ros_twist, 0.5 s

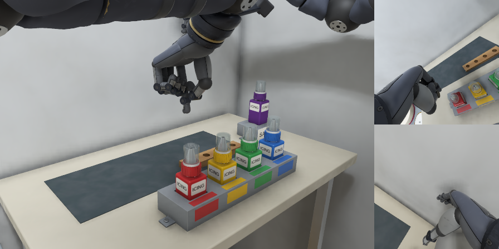R 680 -190 314, 0 0 -100, 100 0 0, 96, tips 15 -12 123, 21 106 124, 4 106 125, -13 107 122, -28 104 102. L 410 126 209, 1 0 -100, -100 0 -1, 0, tips 22 -44 81, 17 -47 124, 6 -44 74, -10 -40 66, -22 -39 60. Camera 21 504 374, 67 -66 -34, -70 -72 0

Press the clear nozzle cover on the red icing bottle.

right_twist: {linear: {x: 0.000, y: 0.000, z: 0.000}, angular: {x: 0.00, y: 0.00, z: 0.00}}
right_gripper: {position: 0.096}
right_thumb: {thumb_x: 0.000, thumb_y: 0.000, thumb_z: 0.000}
right_index: {index_x: 0.000, index_y: 0.000, index_z: 0.000}
right_middle: {middle_x: 0.000, middle_y: 0.000, middle_z: 0.000}
right_ring: {ring_x: 0.000, ring_y: 0.000, ring_z: 0.000}
right_little: {little_x: 0.000, little_y: 0.000, little_z: 0.000}
left_twist: {linear: {x: 0.107, y: 0.000, z: 0.110}, angular: {x: 0.00, y: 0.00, z: 0.00}}
left_gripper: {position: 0.000}
left_thumb: {thumb_x: 0.000, thumb_y: 0.000, thumb_z: 0.000}
left_index: {index_x: 0.000, index_y: 0.000, index_z: 0.000}
left_middle: {middle_x: 0.000, middle_y: 0.000, middle_z: 0.000}
left_ring: {ring_x: 0.000, ring_y: 0.000, ring_z: 0.000}
left_little: {little_x: 0.000, little_y: 0.000, little_z: 0.000}
